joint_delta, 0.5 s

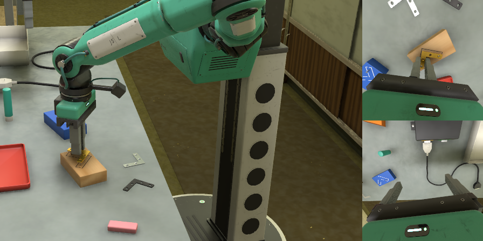R joints 107 30 -85 103 -73 100 -105, 537 -84 221, 0 0 -100, 0 -100 0, 110. L joints -40 129 26 119 108 -59 11, 503 338 51, 0 1 -100, 57 82 0, 11. Torso joints 551. Camera 762 1483 706, -36 -82 -45, -92 38 5

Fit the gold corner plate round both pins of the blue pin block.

L516497505498514483492489
